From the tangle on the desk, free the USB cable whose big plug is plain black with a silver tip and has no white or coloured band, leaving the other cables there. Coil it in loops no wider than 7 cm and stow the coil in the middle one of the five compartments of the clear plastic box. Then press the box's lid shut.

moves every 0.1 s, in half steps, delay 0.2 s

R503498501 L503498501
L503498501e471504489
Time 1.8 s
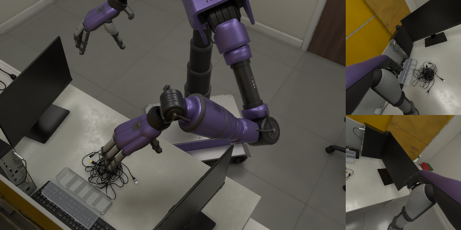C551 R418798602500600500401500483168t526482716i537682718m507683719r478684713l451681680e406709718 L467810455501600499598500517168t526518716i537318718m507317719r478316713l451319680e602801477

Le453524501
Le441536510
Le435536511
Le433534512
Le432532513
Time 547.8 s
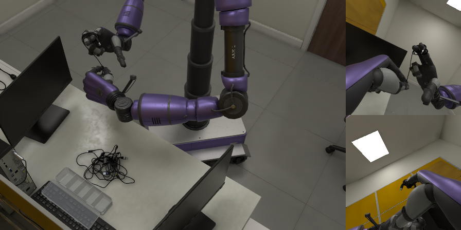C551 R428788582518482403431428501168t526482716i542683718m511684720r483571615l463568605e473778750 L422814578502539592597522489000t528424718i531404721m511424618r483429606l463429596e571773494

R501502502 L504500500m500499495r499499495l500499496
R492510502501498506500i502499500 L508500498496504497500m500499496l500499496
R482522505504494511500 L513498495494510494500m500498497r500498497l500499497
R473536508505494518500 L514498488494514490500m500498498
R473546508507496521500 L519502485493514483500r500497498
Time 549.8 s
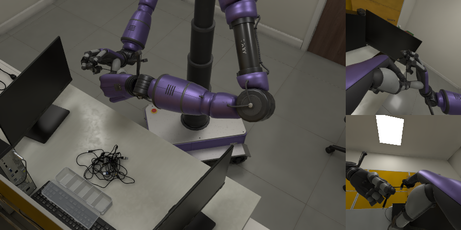C551 R419820566476512404459409499168t526481716i543686717m512684719r483571615l463568605e489785730 L444809569500556583595475517000t528423718i531403721m511421610r482425598l462427589e586736459

R514524513507498505500i501504498m496506498 L536484507507498492500
R505510509504496500500i500504498 L522494506504500495500
R499502503m495505498 L513498502
Rm495505499
Ri500504498
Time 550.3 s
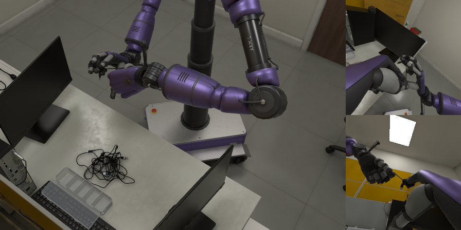C551 R422826568473516405467406493168t526481716i543686717m512684719r483571615l463568605e490786732 L450805570499555584592467522000t528422718i531403721m511421610r482425598l462427589e592733459

Ri500504498m495505499
Rm495504499 Li502529489
Ri500504498 Lt522472490i499497500m500505512r500501502
Ri500504498m495504500 Lt556453474i499431500m498494566r500509529l502505509
Ri500504498 Lt575435454i506377474m495422607r496478590l500500555
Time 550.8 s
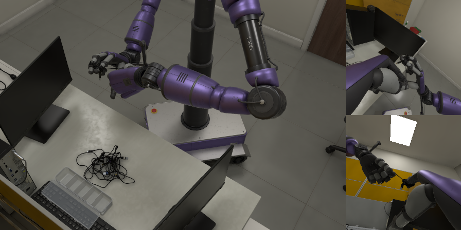C551 R422826568473517405467406493168t526481716i542686717m511684719r483571615l463568605e490786732 L450805570500554584592467521000t528421717i529401721m511423613r482425598l462427589e591733458

Rm497503500 Lt556433437i513373456m501322563r487389605l483446591
Lt520442436i510412451m500327499r487313535l464366558
Ri503505497m498502499 Lt499462456i508465470m497402466l468367508
Rm499502499 L502496499500502500500t491480478i504490489m498479484l481422473
Ri505504498 Lt497501501i497514513m498518513r500492492l497480485
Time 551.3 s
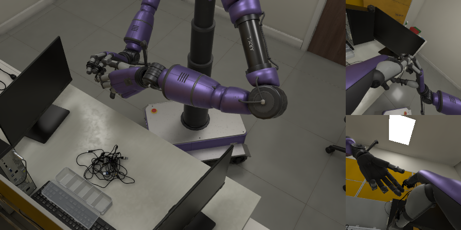C551 R421826568474517405464407493168t526481716i539686717m509685719r483571615l463568605e489786732 L451805570500554584592467521051t609330640i542259680m509247694r469281698l436336682e592733458

Ri505504498m500502499 L503498501t496527519i488568544m498585533r501540527l501515510
Ri505504498 Lt482553525i487625548m500658495r507632528l513575525
Rm499501499 Lt460572514i492634525m503652439r512669465l528628486
Rm499502500 Lt446573492m505587414r511625414l528612436
Ri503506497 Lt459551491i502534495m503523445r506547424l531552431
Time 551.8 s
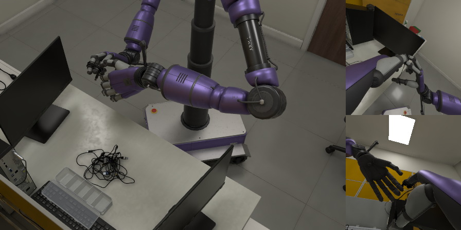C551 R421826568474517405464407493168t526481716i542685717m511683719r483571615l463568605e489786732 L451805570502554584592466519000t581370654i528373726m508401687r477384697l430381680e590732457

Lt477526494i500505499l509508459
Lt491503495i500503499m500500494r500500490
Ri503507497 Lt496503495i501509497l500499494
Rm498501500 Lt497503498i501506498
L503502496502500499500t498503499i501504499l500500499
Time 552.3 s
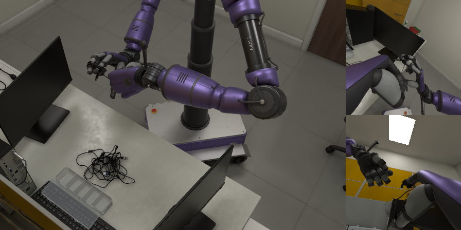C551 R421826568475517405464407493168t526481716i542685717m511684719r483571615l463568605e489786733 L451805570501554584592467520000t539420643i529410720m511423631r482430618l461433606e591732458

R505494502497500499500 L495512487505500497500i500499501
R506490503495502498500i502506497 L488524475509500492500
R508486502494502497500 L479534463513500490500
R509484500494502497500 L472536458515500489500
R507484501494502497500m498501499 L467538466514502488500i500501500
